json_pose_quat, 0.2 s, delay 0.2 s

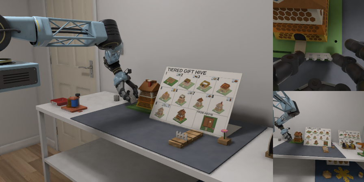R 877 106 66, 5 -59 -81, -100 1 -7, 48, tips 0 -37 175, 30 56 178, 0 34 178, -30 -25 119. Camera -246 -942 443, 73 65 -22, 66 -75 -2
{"arm": {"position": [0.877, 0.106, 0.066], "rotation": [0.196, 0.661, -0.683, 0.239], "gripper": 0.048, "thumb": [0.000, -0.037, 0.175], "index": [0.030, 0.056, 0.178], "middle": [0.000, 0.034, 0.178], "ring": [-0.030, -0.025, 0.119]}}

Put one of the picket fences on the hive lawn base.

{"arm": {"position": [0.879, 0.105, 0.057], "rotation": [0.200, 0.658, -0.684, 0.243], "gripper": 0.034, "thumb": [0.000, -0.033, 0.174], "index": [0.030, 0.057, 0.178], "middle": [0.000, 0.028, 0.176], "ring": [-0.030, -0.025, 0.120]}}
